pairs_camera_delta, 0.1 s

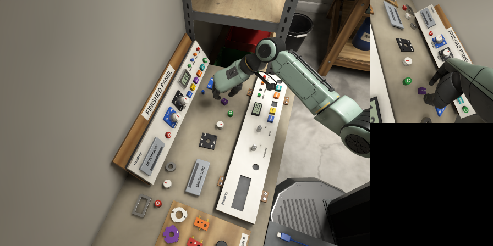R 157 -109 914, 6 30 95, -98 21 0, 16, tips 19 31 149, 20 81 151, 8 52 90, -13 48 80. Camera 1646, -10 -51 -85

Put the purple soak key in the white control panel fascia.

position x=-1 y=+0 z=+1 rotation rx=-8.1 ry=-4.3 rz=-11.7 grip=+1 thumb thumb_x=+0 thumb_y=-1 thumb_z=+0 index index_x=+0 index_y=+0 index_z=+0 middle middle_x=+0 middle_y=+0 middle_z=-1 ring ring_x=+0 ring_y=+0 ring_z=+0
